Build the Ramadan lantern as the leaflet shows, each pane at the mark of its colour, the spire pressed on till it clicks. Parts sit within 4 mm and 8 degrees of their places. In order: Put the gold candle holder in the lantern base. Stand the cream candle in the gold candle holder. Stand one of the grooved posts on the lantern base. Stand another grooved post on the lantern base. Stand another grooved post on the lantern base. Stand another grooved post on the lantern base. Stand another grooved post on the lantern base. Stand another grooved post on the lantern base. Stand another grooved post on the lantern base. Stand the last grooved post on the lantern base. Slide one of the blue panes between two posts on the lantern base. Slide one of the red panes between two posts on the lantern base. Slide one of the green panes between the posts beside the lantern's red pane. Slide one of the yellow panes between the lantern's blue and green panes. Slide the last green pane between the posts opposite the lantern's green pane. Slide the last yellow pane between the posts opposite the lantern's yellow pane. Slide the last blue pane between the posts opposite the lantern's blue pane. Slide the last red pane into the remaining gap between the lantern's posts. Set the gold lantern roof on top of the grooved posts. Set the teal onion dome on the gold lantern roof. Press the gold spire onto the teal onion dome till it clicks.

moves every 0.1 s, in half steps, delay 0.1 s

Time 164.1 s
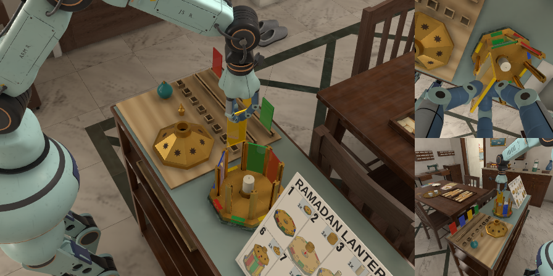C548 R518695449501600500543499410001t500491646i506505646m494505646e436602448

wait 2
R500504500501500502500
R500510500504500503500
R500510500
R500508500
R498508501
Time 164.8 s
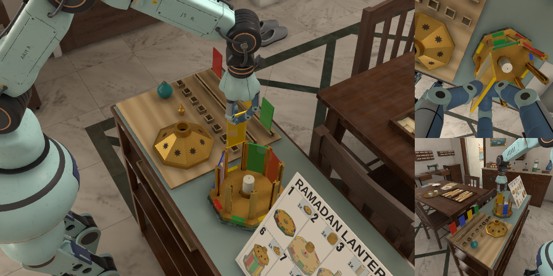C548 R518696449500600501543501410001t500491646i506505646m494505646e437603448

R500510500
R500510500
R500510500t500514492m513489490
hold
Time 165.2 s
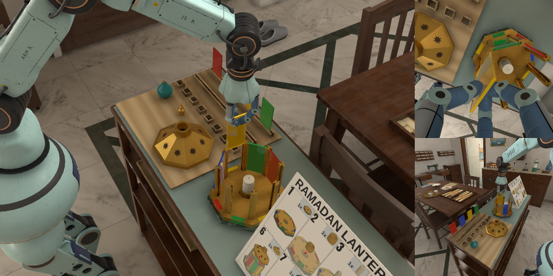C548 R518698449500600502543501410001t500491646i506505646m494505646e437603448

hold
Rt500514493i485490490m515490489
hold
R500502500
R500516500
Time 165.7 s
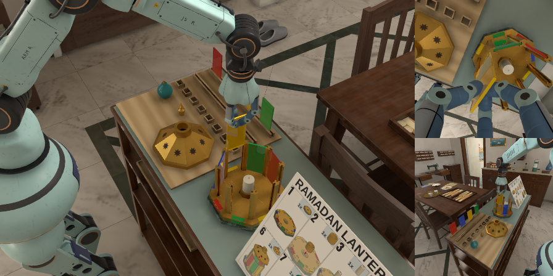C548 R518699449500600502543501410001t500491647i506505646m494505646e437603448

R500532500
R500552500
R500568500
R500572500
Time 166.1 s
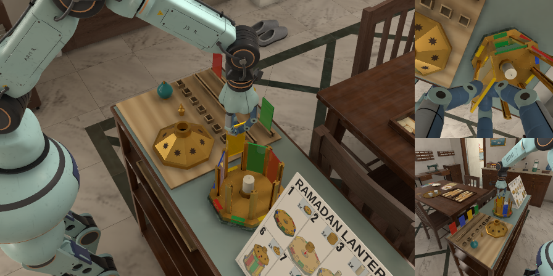C548 R518708449500600502543501410001t500491647i506505646m494505646e440605448

R500572500
R500560500
R500548500
R500532500
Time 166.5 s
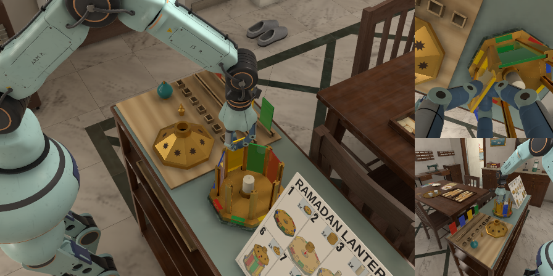C548 R518722449500600502543501410001t500491647i506505646m494505646e445611448

R500520500
R500510500
hold
R500500500
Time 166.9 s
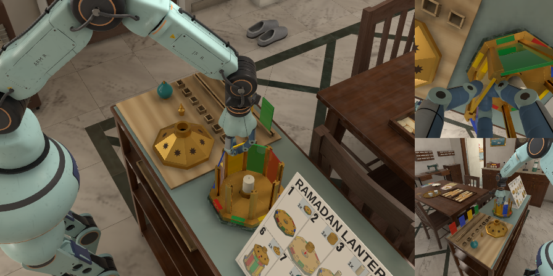C548 R518726449500600502543501410002t500490647i506505646m494505646e447613448

hold
Rt500511494i488492492m512491492
Rt500504498i495497497m505497497
Rt500499500i501500500m499500500
Rt500497500i503501500m497501500
Rt500495500i504502500m496502500
Rt500494499i507503500m493503500
Rm493502500
Rt500498500i504501501m495501500
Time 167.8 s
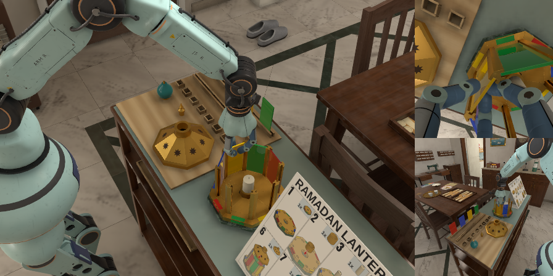C548 R518726449500600502543501410013t500484647i511508646m489508646e447613448

Rm498500500
hold
hold
R500482500
R501462502t500495500i505503500m495503500
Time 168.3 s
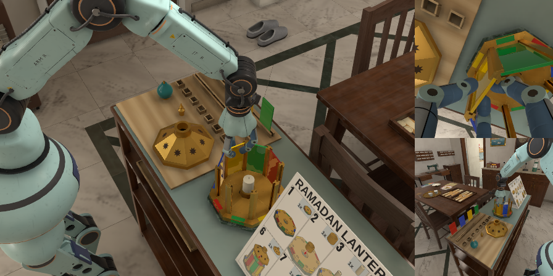C548 R518726449500600502543501410017t500483647i514509647m486508646e447613448

R506450513500494500500t500494500i506503500m494503500
R516448528500486500500
R528462547500464500500
R536478563500444500500
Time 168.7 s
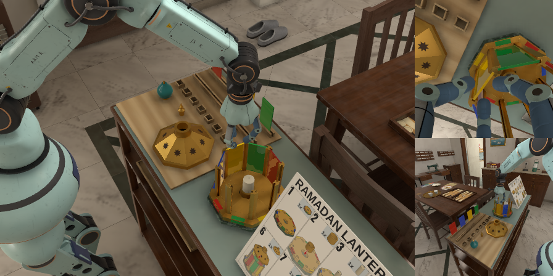C548 R520717452500600501548501412028t500478647i519511647m481511646e445610449

R537490566500436500500
R537494564499432498500
R536496563499430498500
R536500563500432500500
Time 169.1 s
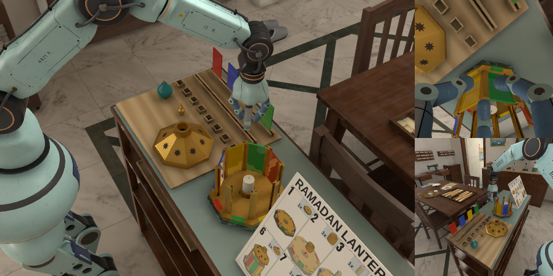C548 R527713466500600501582500443030t500477647i520512647m480511646e449615455

R536502563502432499500
R536504563502432499500
R535506561500432500500
R536510563499432498500
